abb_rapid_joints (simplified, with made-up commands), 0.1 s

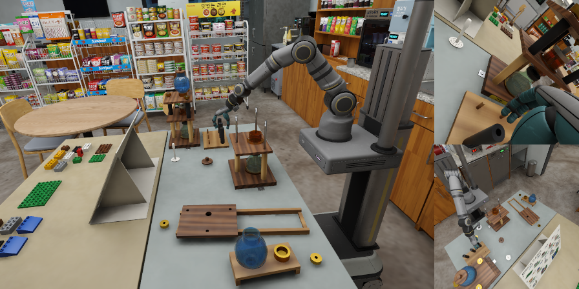R joints 10 31 -18 102 33 13 -27, 535 -209 106, 0 0 -100, 90 -44 0, 46, tips 12 9 105, 18 69 106, 4 67 106. Torso joints 505. Base. Camera 649 969 615, -6 -89 -46, -99 10 -5
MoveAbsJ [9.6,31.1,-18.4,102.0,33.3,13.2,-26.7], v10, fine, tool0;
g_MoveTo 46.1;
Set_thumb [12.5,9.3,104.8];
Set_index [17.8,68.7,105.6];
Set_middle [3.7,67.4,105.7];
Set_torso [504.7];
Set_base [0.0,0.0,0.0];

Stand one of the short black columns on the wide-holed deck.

MoveAbsJ [13.7,33.8,-13.4,102.3,35.2,9.2,-29.7], v200, fine, tool0;
g_MoveTo 35.5;
Set_thumb [12.5,15.3,104.8];
Set_index [17.8,64.3,105.6];
Set_middle [3.7,62.7,105.7];
Set_base [0.0,0.1,0.0];
